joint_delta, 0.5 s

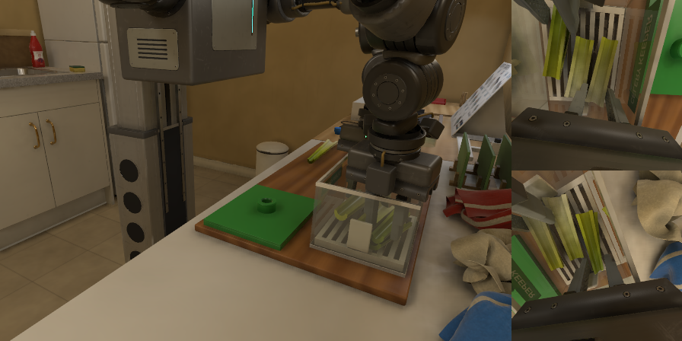R joints 94 38 -113 107 -62 -2 86, 501 -235 66, 4 14 -99, 95 -31 -1, 28. L joints 94 -16 -113 78 -58 10 81, 456 -127 63, -4 -14 -99, -97 26 0, 33. Torso joints 732. Base. Camera 501 -726 318, -37 86 -35, 91 40 3

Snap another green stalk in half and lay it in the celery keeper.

R499501500500501499498499 L499500499499501499500507 B500500500
